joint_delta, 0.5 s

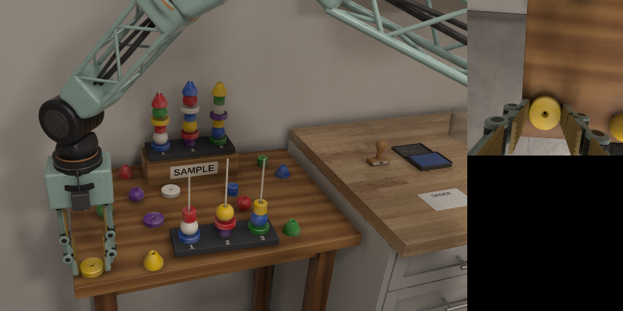R joints -51 64 73 0 43 55, 632 743 29, 0 0 -100, -7 -100 0, 52. Torso joints 253. Base. Camera -197 729 720, 83 -30 -47, -31 -95 5

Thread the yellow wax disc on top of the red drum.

R507462525500513493492 B500500500
